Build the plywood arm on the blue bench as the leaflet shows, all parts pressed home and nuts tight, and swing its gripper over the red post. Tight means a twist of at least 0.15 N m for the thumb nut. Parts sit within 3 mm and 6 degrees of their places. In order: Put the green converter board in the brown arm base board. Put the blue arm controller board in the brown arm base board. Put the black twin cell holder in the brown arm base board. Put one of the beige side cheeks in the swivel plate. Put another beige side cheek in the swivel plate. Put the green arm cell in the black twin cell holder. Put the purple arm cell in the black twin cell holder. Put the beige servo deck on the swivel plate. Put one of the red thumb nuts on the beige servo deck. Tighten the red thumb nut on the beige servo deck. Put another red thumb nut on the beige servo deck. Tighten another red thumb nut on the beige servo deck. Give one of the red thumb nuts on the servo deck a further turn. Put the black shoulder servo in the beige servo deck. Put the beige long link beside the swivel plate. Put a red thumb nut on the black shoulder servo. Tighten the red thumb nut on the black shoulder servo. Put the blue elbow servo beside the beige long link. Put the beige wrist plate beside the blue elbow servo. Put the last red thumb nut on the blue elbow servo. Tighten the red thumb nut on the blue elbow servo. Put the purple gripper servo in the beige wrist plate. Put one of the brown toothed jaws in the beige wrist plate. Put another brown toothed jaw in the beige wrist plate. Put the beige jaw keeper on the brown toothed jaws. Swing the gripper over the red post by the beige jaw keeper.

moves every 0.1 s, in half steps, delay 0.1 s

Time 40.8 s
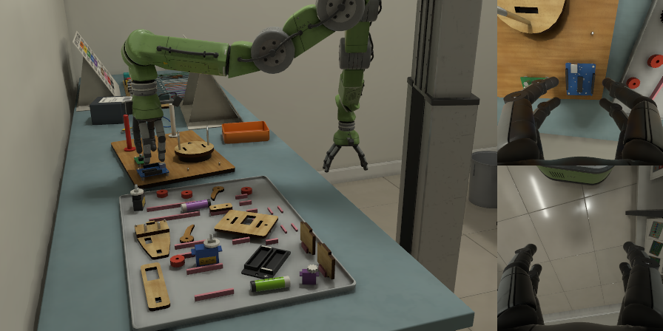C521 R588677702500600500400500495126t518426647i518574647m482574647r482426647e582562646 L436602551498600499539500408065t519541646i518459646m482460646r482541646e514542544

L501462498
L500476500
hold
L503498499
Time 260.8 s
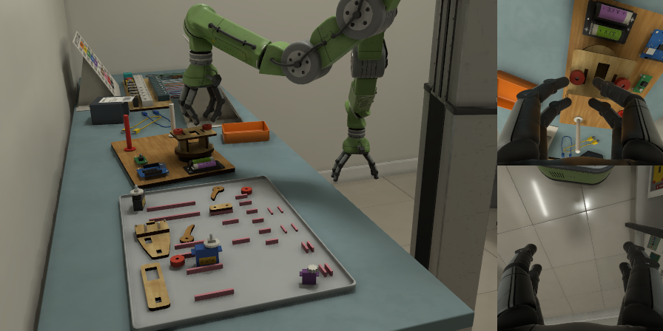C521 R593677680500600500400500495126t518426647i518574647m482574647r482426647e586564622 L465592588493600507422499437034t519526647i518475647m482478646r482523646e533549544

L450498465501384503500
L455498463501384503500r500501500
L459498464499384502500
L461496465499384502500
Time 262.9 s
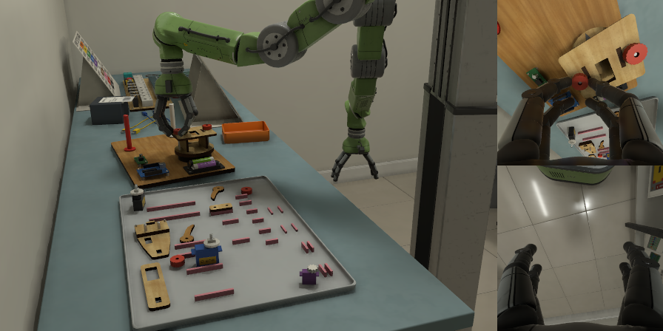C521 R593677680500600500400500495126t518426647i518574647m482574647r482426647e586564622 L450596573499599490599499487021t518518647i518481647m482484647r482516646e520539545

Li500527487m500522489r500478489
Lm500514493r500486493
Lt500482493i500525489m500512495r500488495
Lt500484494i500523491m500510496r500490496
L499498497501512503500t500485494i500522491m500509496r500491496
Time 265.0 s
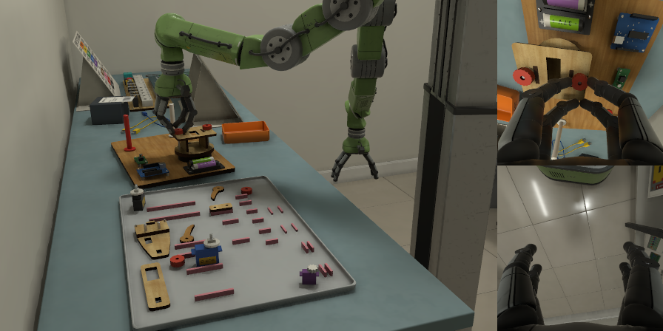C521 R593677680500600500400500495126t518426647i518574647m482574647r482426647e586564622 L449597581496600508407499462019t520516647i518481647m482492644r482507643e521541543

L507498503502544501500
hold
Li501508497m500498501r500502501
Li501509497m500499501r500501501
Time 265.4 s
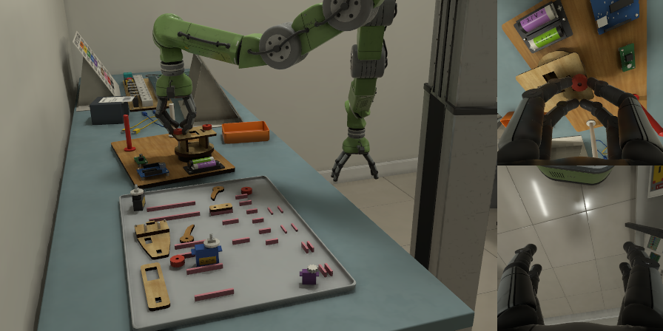C521 R593677680500600500400500495126t518426647i518574647m482574647r482426647e586564622 L450597582499600510400499501019t519516647i518482647m482492644r482507643e521540543

Li501509497
Li501509497
Lt499495498i501509497
Li501508497m500499500r500501500
L504498500500512500500i501508497
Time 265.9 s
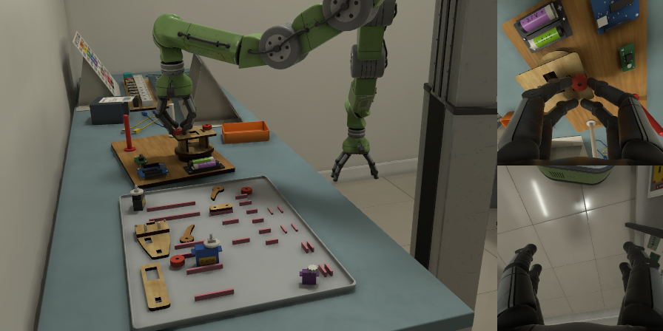C521 R593677680500600500400500495126t518426647i518574647m482574647r482426647e586564622 L450597582499600510400499501019t519516647i518482647m482490644r482509644e521540543

L507498499500534500500i501508497
L510498498500558500500t500494498i501509497m500501499r500499499
L512498497500574500500t500492498i501511496m500503499r500497499
L511498496500564500500t500491497i501513495m500504498r500496498
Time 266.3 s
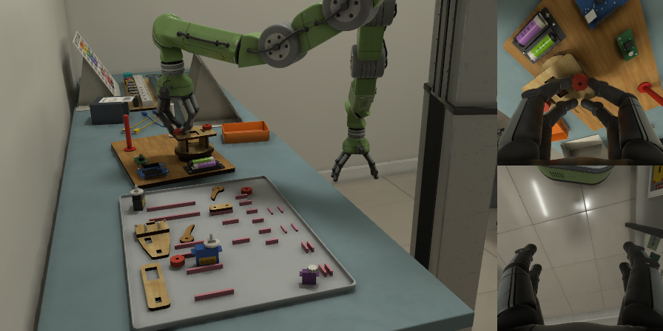C521 R593677680500600500400500495126t518426647i518574647m482574647r482426647e586564622 L452597582502600509405499531020t519517647i518481647m482490644r482509644e520539543

L506498496500534500500i501514494m500505498r500496498
Li501513496m500502499r500498499
Lt499493497i501511496m500501500r500499500
L505498502i502510497m500500501r500500501
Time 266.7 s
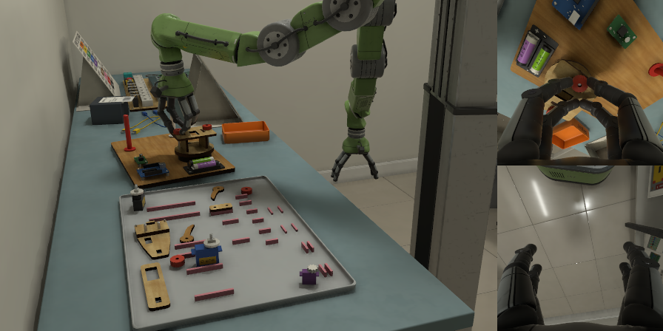C521 R593677680500600500400500495126t518426647i518574647m482574647r482426647e586564622 L452597581504600508414499551018t519516647i518482646m482493643r482507643e520538543

Li502510497m500499501r500501501
Li502509497m500499500
Lt499494498i502509497
Li502509497
L506498501501512498500i502509497
L509498500501534498500t499493498i502510497
L511500496500564500500i502510497m500501500
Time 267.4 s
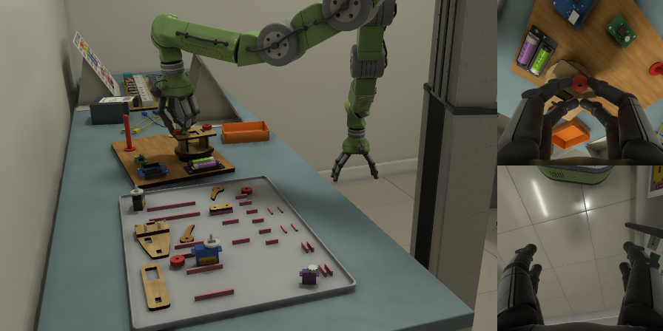C521 R593677680500600500400500495126t518426647i518574647m482574647r482426647e586564622 L452597581505600508416499554019t519517647i518482646m482491644r482507644e520538543

L513500490500594500500i502510497
L511498490500586500500i502510497m500500501
L506498492500546500500t499494498i503509497m500499500r500501500
L502500495500514500500t499495498i503508497m500498500r500502500
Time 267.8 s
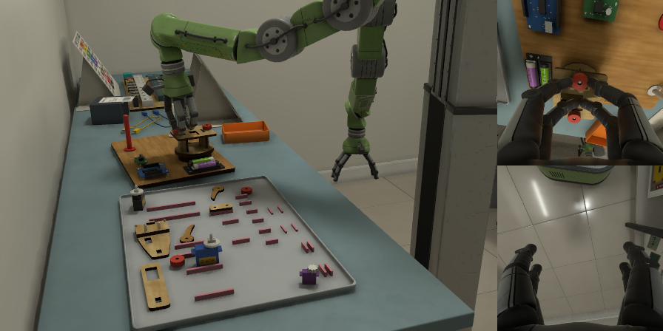C521 R593678680500600500400500495126t518426647i518574647m482574647r482426647e586564622 L455597580508600504456500590019t519517647i518481647m482492644r482507644e519536544

Li503507498m500497501r500503501
Lt499495498i503507498
Lt499493498i503510497m500501500r500499500
Lt499491497i503512496m500504498r500496498
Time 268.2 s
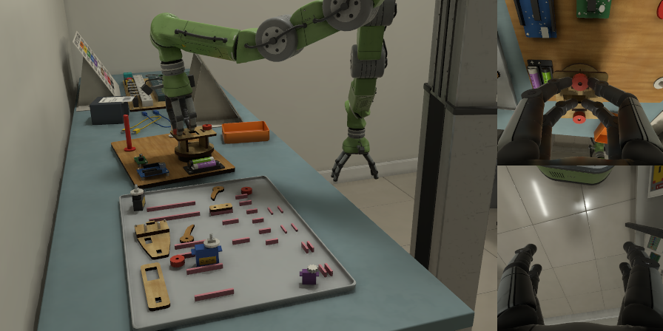C521 R593677680500600500400500495126t518426647i518574647m482574647r482426647e586564622 L454597579509600504462500592020t519517647i518481647m482489645r482510645e519536544

Li503512496
Li503512496
Lt500496498i501506498m500500501r500500501
L503498497499498502500t501500500i500500501m500499501r500502501
Lt500501500i500499500m500498501r500503501
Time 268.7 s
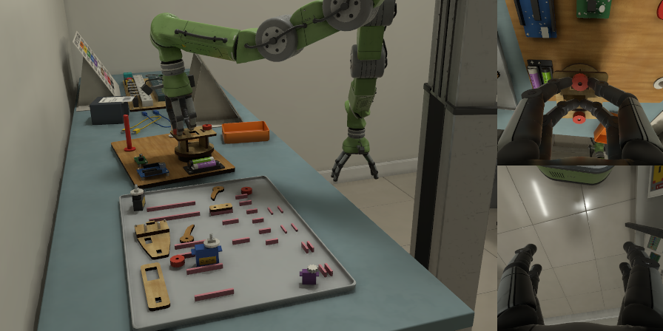C521 R593677680500600500400500495126t518426647i518574647m482574647r482426647e586564622 L454597579508600504461500592020t519517647i518481647m482492644r482507644e519536544

Lt500501500i500498500m500497500r500503500
L501496498t499502499i500497499m500496500r500503500
L501488498t499502500i500497500m500496500r500504500
L501474498t499508500i500492500m500488502r500512502
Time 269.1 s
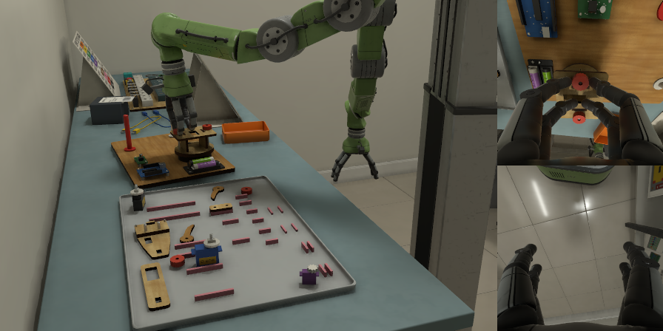C521 R593677680500600500400500495126t518426647i518574647m482574647r482426647e586564622 L454596579508600503461500592025t519520647i518479647m482489644r482510644e519536544

L501458498t500506500i500494500m500488502r500513502
L503460499i500497500m500489502r500511502
L503478497r500507501
hold
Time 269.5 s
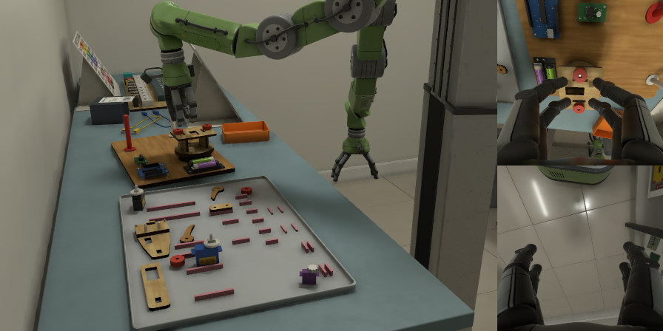C521 R593677680500600500400500495126t518426647i518574647m482574647r482426647e586564622 L455589579508600504461500592037t518526647i518473647m482477646r482523646e519535544

hold
Lm500499500
Lm500499500
hold
L503498499502500501500
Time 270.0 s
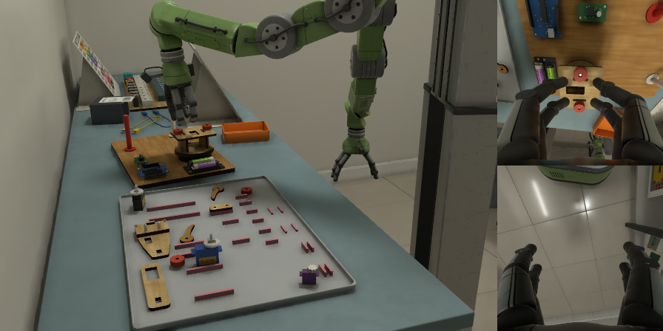C521 R593677680500600500400500495126t518426647i518574647m482574647r482426647e586564622 L454589579508600503461500592036t518526647i518474647m482475646r482525646e519534544

hold
hold
L498500499499474502500t500499500i500501500
L496502500499446502500
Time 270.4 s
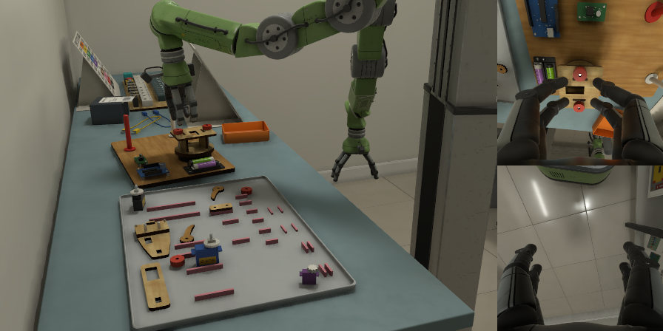C521 R593677680500600500400500495126t518426647i518574647m482574647r482426647e586564622 L454589579507600504459499591036t518526647i518474647m482475646r482525646e519535544

L495504502499428502500
L492504503500422500500
L492504503500418500500
L494504504502416501500
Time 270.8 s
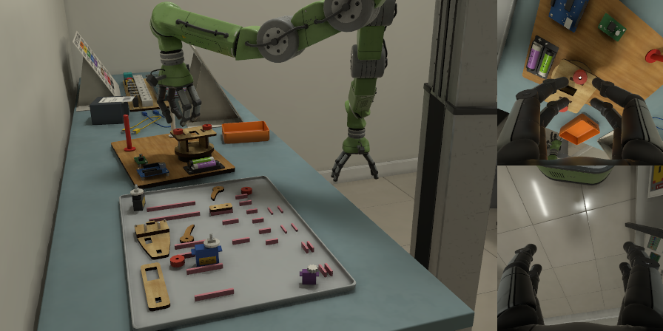C521 R593677680500600500400500495126t518426647i518574647m482574647r482426647e586564622 L452590580504600506419499558034t518525647i518475647m482475646r482525646e520536544

L494506504502416501500
L495506502503422499500
L496512500504440500500
L497520501504460500500
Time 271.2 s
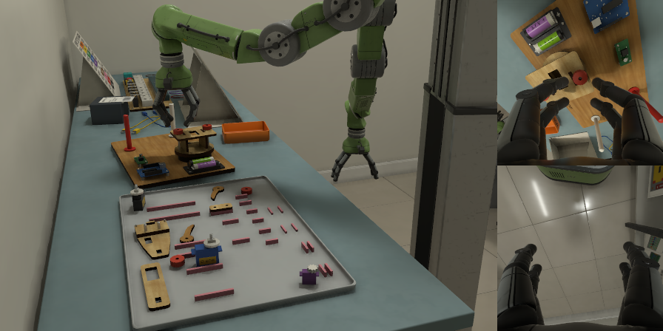C521 R593677680500600500400500495126t518426647i518574647m482574647r482426647e586564622 L451592582500600509400499504034t518525647i518475647m482475646r482525646e520538543

L498520499503480499500
L501516498
L501510498
hold
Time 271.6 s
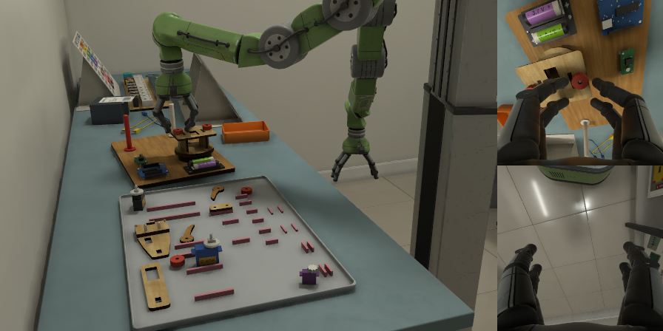C521 R593677680500600500400500495126t518426647i518574647m482574647r482426647e586564622 L450596582499599510400500491034t518525647i518475647m482475646r482525646e521540543

hold
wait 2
Lt500495500i500506500m500505500r500495500
L503498497i500510500m500510500r500490500
Lt500495500i500505500m500510500
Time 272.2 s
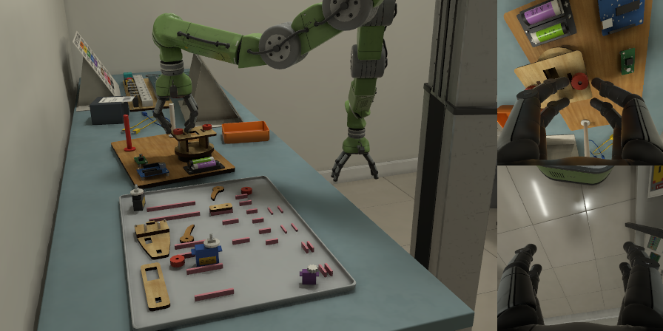C521 R593677680500600500400500495126t518426647i518574647m482574647r482426647e586564622 L450596582499599510400500491030t518523647i518477647m482476646r482523646e521540543

Lt500495500i500505500m500505500r500496500
Lt500495500i500501500m500503500r500497500
Lt500494498i500510497m500507498r500493498
Lt500487494i500522491m500519492r500481492
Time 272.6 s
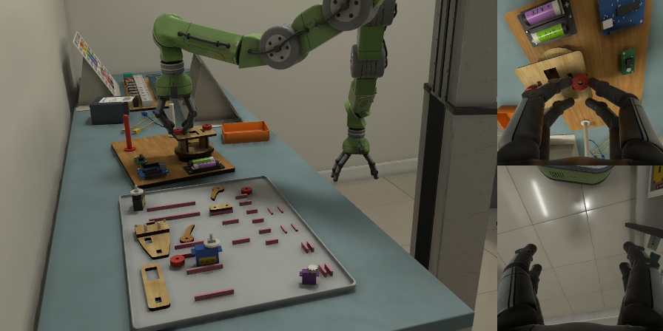C521 R593677680500600500400500495126t518426647i518574647m482574647r482426647e586564622 L450596582499599510400500491021t518518647i518481647m482484646r482516646e521540543

Lt500481491i500530485m500526487r500475487
L502498496t500484493i500525488m500517491r500483491
Lt500484493i500525489m500512494r500488494
Lt500485494i500523491m500511496r500489496
Li500522491m500510496r500490496
L503498497500516500500t500486495i500521491m500509496r500491496
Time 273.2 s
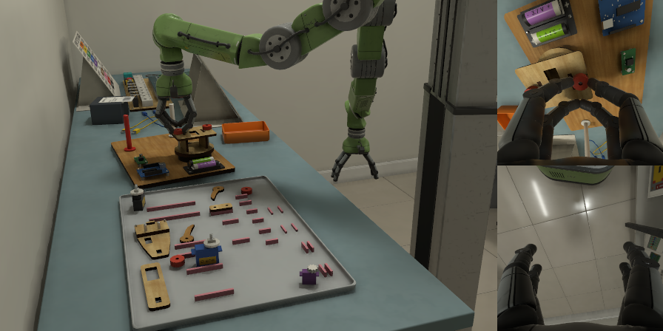C521 R593677680500600500400500495126t518426647i518574647m482574647r482426647e586564622 L450596582499599510400500491018t518517646i518483646m482495642r482506642e521540543

L508498497500546500500t500487495i500520492m500508496r500492496
L508498497500550500500t500489496i500518493m500506497r500494497
L505498498500528500500t500490496i500517494m500505498r500495498
Lt500491497i500515495m500504499r500496499
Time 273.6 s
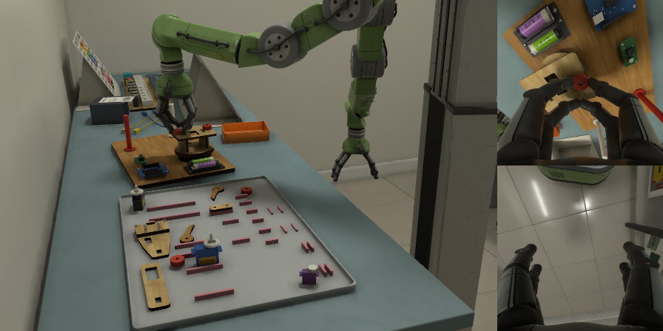C521 R593677680500600500400500495126t518426647i518574647m482574647r482426647e586564622 L451596582502599510401500515018t519517646i518483647m482494643r482506643e520539543

L503498499499502502500m500503499r500497499
Lt499492497i500514495
Li500513495m500502499r500498499
Lt499493498i500512496m500501500r500499500
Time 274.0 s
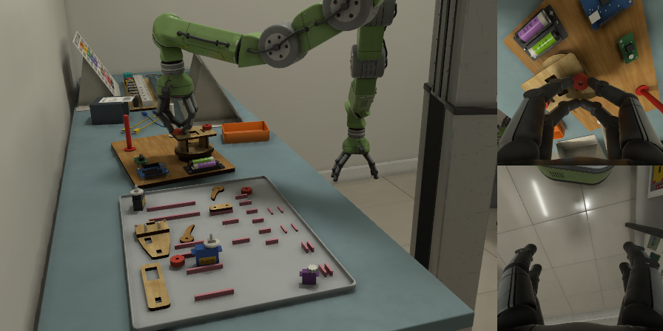C521 R593677680500600500400500495126t518426647i518574647m482574647r482426647e586564622 L451596582501600510402499518018t519517646i518483647m482494644r482507643e520539543

Lt499494498i500511496m500500499r500499500
Lr500501500
L503498497500518500500t499494498i500510497m500499500
L507500494500548500500
L507500494500552500500i500511496m500501500r500499500
L506498496500530500500t500493497i501513495m500502499r500498499
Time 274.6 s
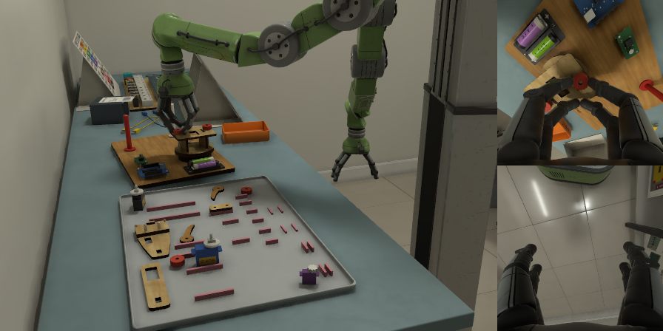C521 R593677680500600500400500495126t518426647i518574647m482574647r482426647e586564622 L452596582503600509406500533019t519517647i518482647m482492644r482508644e520539543

hold
hold
Lt499492498i501514495m500502499r500497499
Lt499491497i501516493m500505498r500495498
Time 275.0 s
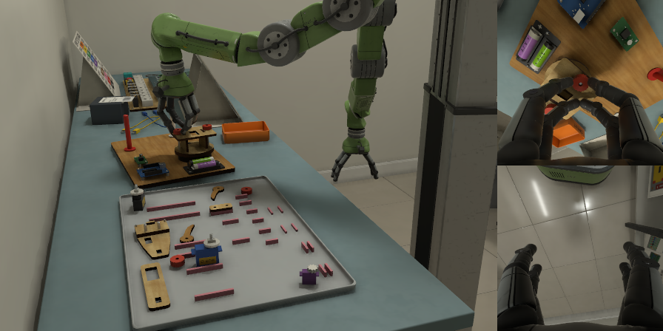C521 R593677680500600500400500495126t518426647i518574647m482574647r482426647e586564622 L452596581504600509411500545019t519518647i518483647m482493643r482507643e520538543

L503498499t499490497i501517493
Li501516493
Lt499491497i501515495m500503499r500497499
Lt500496498i500508497m500502499r500498499
L503498497t501500500i500501500m500501500r500499500
Lt500501500i500499500m500499500r500501500
Lt500501500i500498500m500498500r500502500
L502496496t499502500i500498500m500497500r500503500
L502488496t500503500i500497500m500497500r500503500
L501474498t500508500i500493500m500487502r500513502
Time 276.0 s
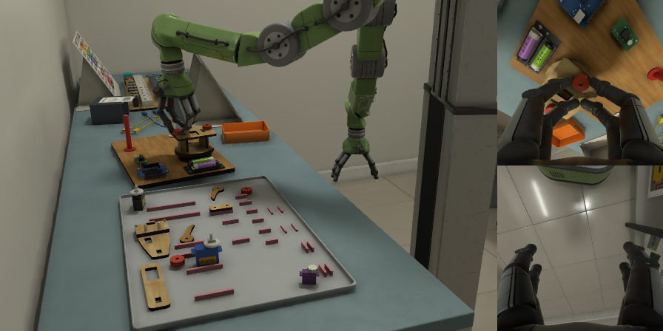C521 R593677680500600500400500495126t518426647i518574647m482574647r482426647e586564622 L453596581504600509411500545023t519520647i518481647m482492643r482508643e520538543

L503458499t500506499m500486502r500514502
L503460499t500503499m500487502r500513502
L503478497t499500500m500492502
Lr500504501
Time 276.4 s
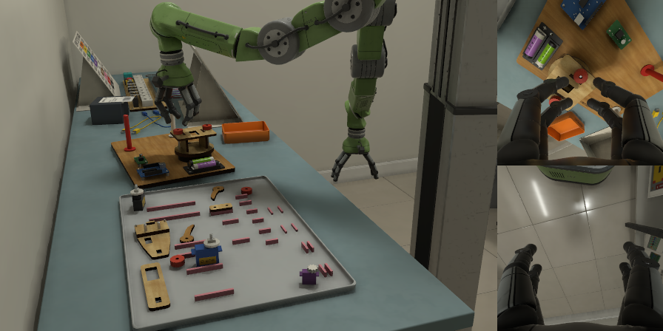C521 R593677680500600500400500495126t518426647i518574647m482574647r482426647e586564622 L452589581504600509411499545036t519527646i518475647m482479645r482521645e520537543

hold
Lm500499500r500502501
Lm500499500
hold
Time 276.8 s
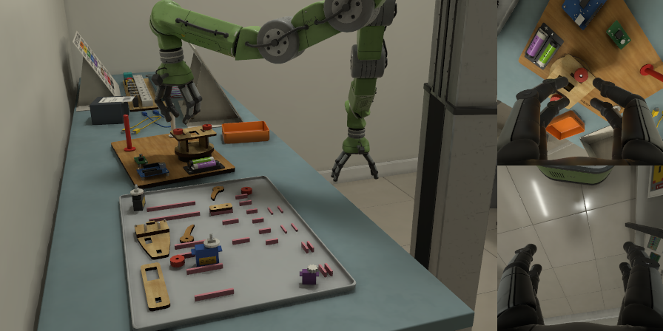C521 R593677680500600500400500495126t518426647i518574647m482574647r482426647e586564622 L453589581504600509411500545036t518526647i518474647m482475647r482526647e520537543

hold
L499498487501482498500t500498499i500504498m500503499r500497499
L496498474499464497500t500493498i500510497m500510497r500491497
L493500462497448497500t500498499i500504499m500503499r500497499
L491500457495440496500t500494499i500509498m500508498r500491498
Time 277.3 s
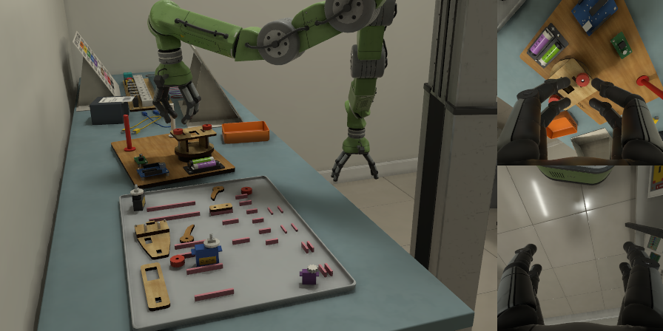C521 R593677680500600500400500495126t518426647i518574647m482574647r482426647e586564622 L452589578504600509404501529027t518522645i518479645m482480645r482521645e520537542

L491500452495436496500t500502502i500496502m500496502r500503502
L493498453495434496500t500502501
L493498453495434496500
L492498455495434496500i500497500
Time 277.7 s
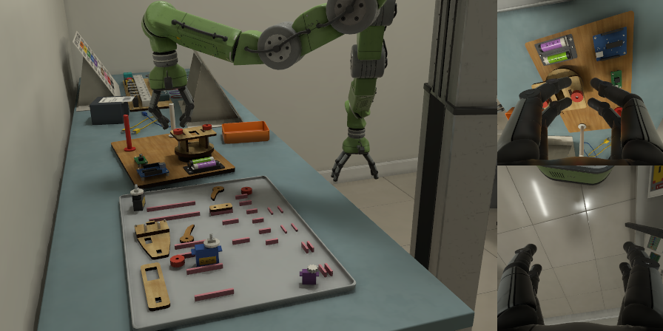C521 R593677680500600500400500495126t518426647i518574647m482574647r482426647e586564622 L450589568503600508402505481029t518523647i518478647m482478647r482522647e519539538

L490498454495434496500m500499500
L492498455497434497500r500501500
L491498452497436497500
L493500453497436497500
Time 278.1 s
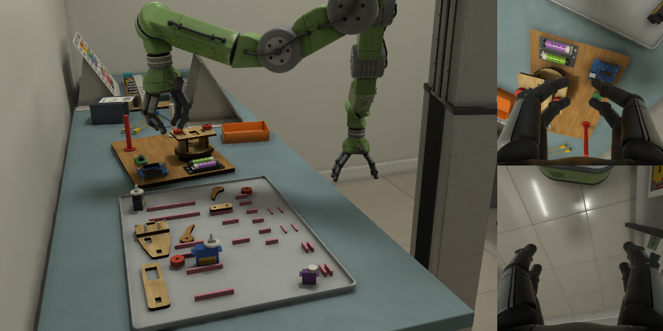C521 R593677680500600500400500495126t518426647i518574647m482574647r482426647e586564622 L447589558503600507422506437031t518524646i518476646m482477647r482523647e519540534

L492500455495434498500
L492500455495434498500
L490498454496434498500
L492498455498434499500
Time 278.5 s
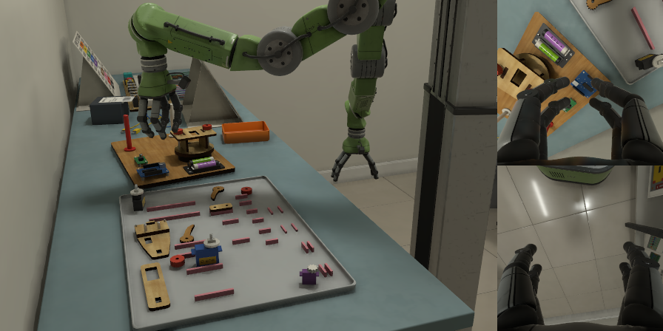C521 R593677680500600500400500495126t518426647i518574647m482574647r482426647e586564622 L445589549502600505461505408031t518524646i518476646m482477647r482524647e518541530

L493498453496434498500
L492498455497436497500
L490498454498436499500
L490500454498434499500
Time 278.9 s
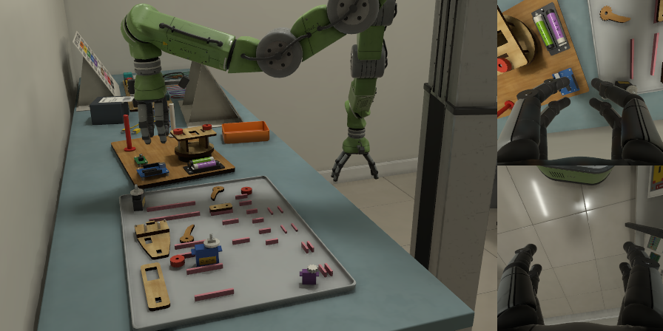C521 R593677680500600500400500495126t518426647i518574647m482574647r482426647e586564622 L443589539502600504508504400031t518524646i518476646m482477647r482524647e517541526

L493498453496434498500
L492498455496434498500
L492498455497434501500
L492500455497434501500
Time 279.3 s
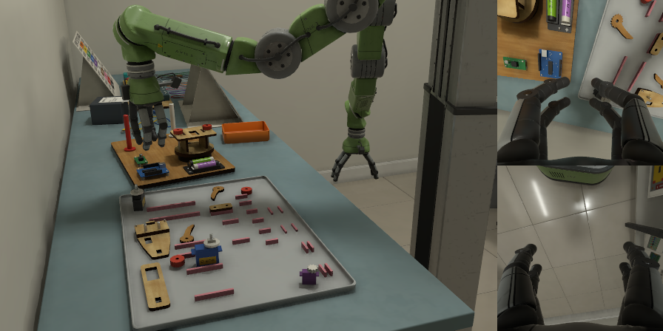C521 R593677680500600500400500495126t518426647i518574647m482574647r482426647e586564622 L440589530501600502554502416031t518524646i518476646m482477647r482524647e516541522

L492500455498434499500
L493498457498434499500
L495498467497434501500
L498500475497434501500
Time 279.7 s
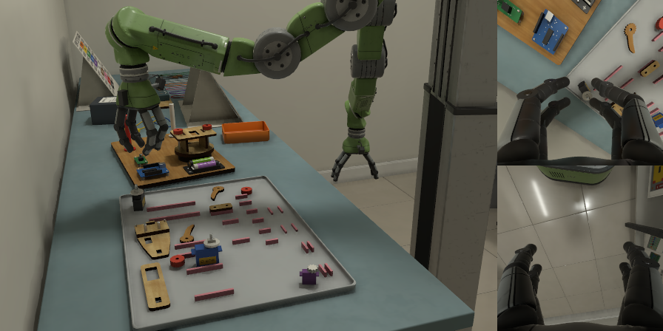C521 R593677680500600500400500495126t518426647i518574647m482574647r482426647e586564622 L439589521500600501587500451031t518524646i518476646m482477647r482524647e514540518

L498498479497436501500
L496504479497438501500
L492528464499456502500
L492552450500478500500
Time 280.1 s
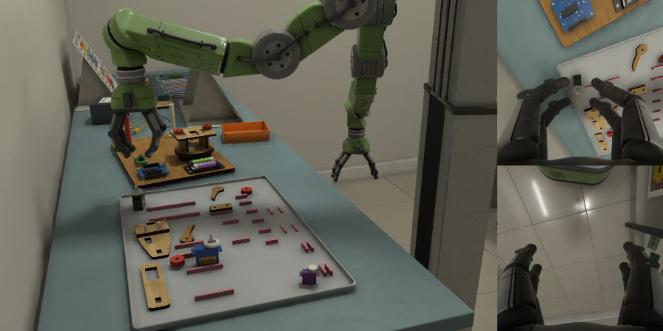C521 R593677680500600500400500495126t518426647i518574647m482574647r482426647e586564622 L437590516500600500600500495031t518524646i518476646m482477647r482524647e514540517

L495558463500492500500
L498550484
L502530496
hold
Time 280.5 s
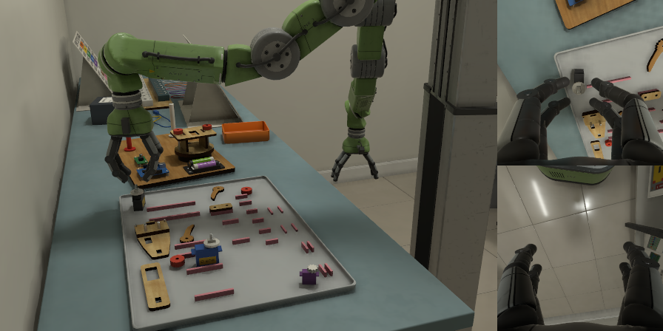C521 R593677680500600500400500495126t518426647i518574647m482574647r482426647e586564622 L436602509500600500600500501031t518524646i518476646m482477647r482524647e513539513

hold
hold
hold
hold
L501510498502498501500
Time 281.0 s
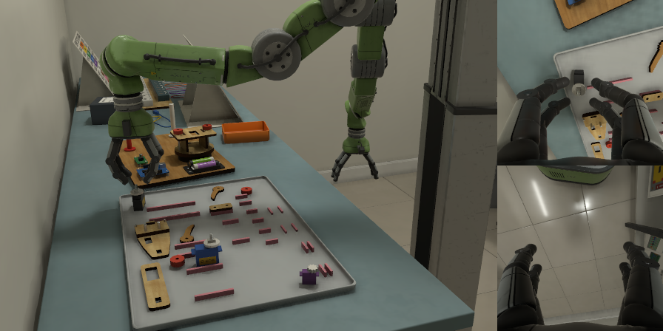C521 R593677680500600500400500495126t518426647i518574647m482574647r482426647e586564622 L436602510500600500600500501031t518524646i518476646m482477647r482524647e513540513

L499522497
L499528497
L498526499
L501524498
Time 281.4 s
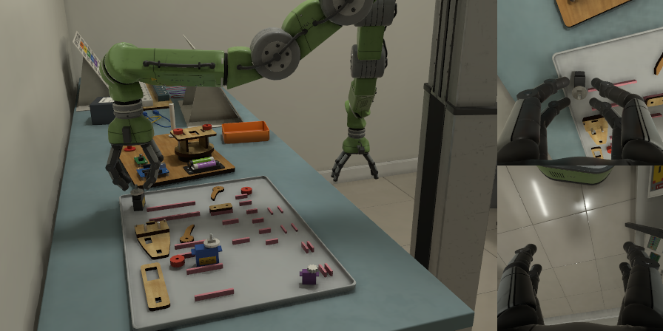C521 R593677680500600500400500495126t518426647i518574647m482574647r482426647e586564622 L435606509500600500600500502031t518524646i518476646m482477647r482524647e513539513

L503520499
L502516501
L502512501
L503506499
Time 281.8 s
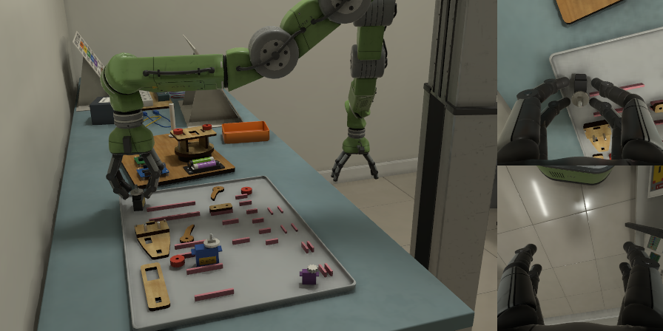C521 R593677680500600500400500495126t518426647i518574647m482574647r482426647e586564622 L435611509500600500600500502031t518524646i518476646m482477647r482524647e512539513

hold
hold
hold
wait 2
L502498501
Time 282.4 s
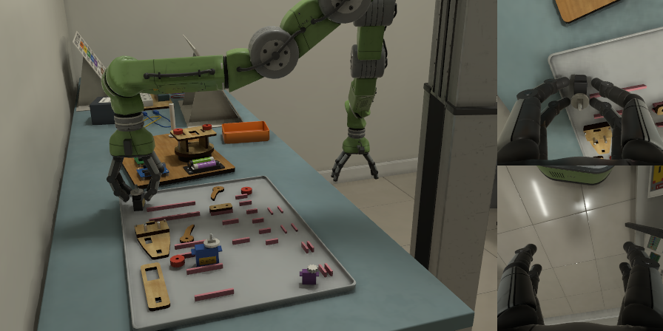C521 R593677680500600500400500495126t518426647i518574647m482574647r482426647e586564622 L435612509499600500600501502031t518524646i518476646m482477647r482524647e512539513

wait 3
Lt500496500i500504500m500505500r500494500
hold
Lt500496500i500504500m500505500
Lt500496500i500504500m500505500r500494500
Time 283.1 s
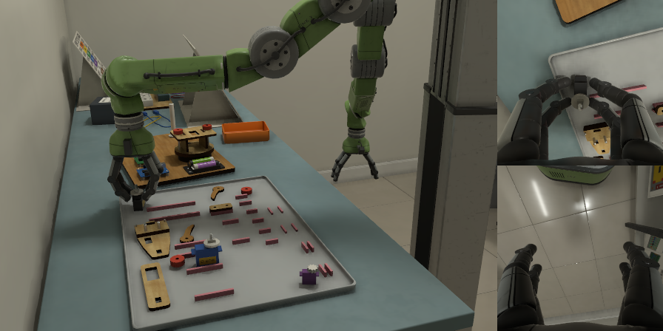C521 R593677680500600500400500495126t518426647i518574647m482574647r482426647e586564622 L435612509499600500600501502025t518520646i518479646m482480647r482519647e512539513

Lt500496500i500504500m500505500r500494500
Lt500496500i500504500m500505500r500494500
Lt500496500i500504500m500501499r500499499
Lt500499500i500501500m500503499r500496499
Lt500496498i500507497m500510496r500489496
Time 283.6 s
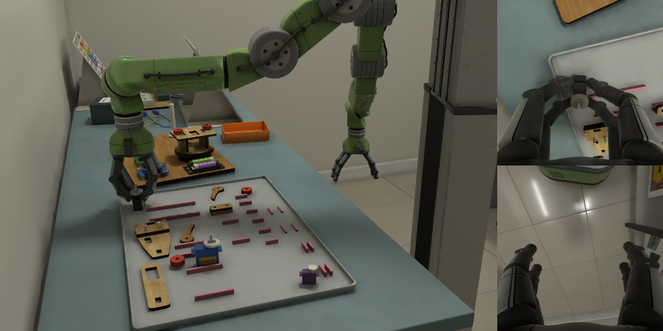C521 R593677680500600500400500495126t518426647i518574647m482574647r482426647e586564622 L435612509499600500600501502018t518516647i518483647m482483647r482516648e512539513

Lt500491496i500514494m500516494r500483493
Lt500489495i500516493m500519492r500481492
hold
hold
